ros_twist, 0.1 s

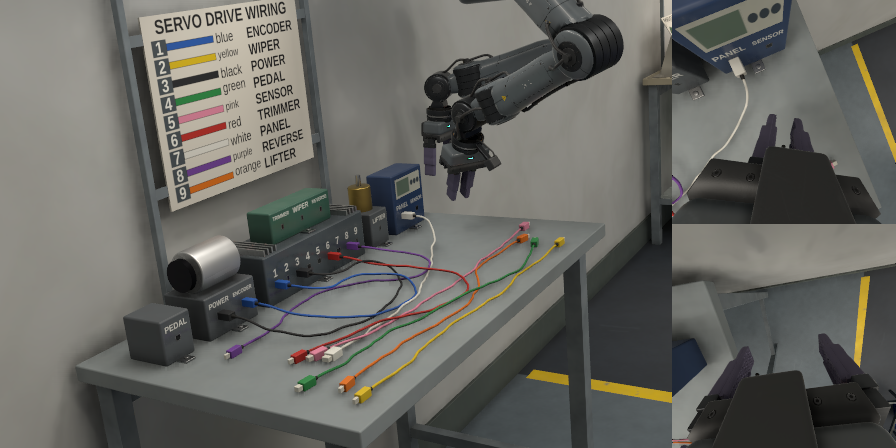R 221 -238 907, 9 -2 -100, -29 -96 -1, 94. L 127 67 914, 26 -33 -91, -80 -61 -1, 23. Base. Camera -197 2014 1411, 29 -92 -27, -96 -27 -11

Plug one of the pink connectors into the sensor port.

right_twist: {linear: {x: 0.000, y: 0.000, z: 0.000}, angular: {x: 0.00, y: 0.00, z: 0.00}}
right_gripper: {position: 0.094}
left_twist: {linear: {x: -0.096, y: -0.001, z: 0.007}, angular: {x: -0.09, y: 0.04, z: -0.77}}
left_gripper: {position: 0.026}
cmd_vel: {linear: {x: 0.000, y: 0.000}, angular: {z: 0.00}}
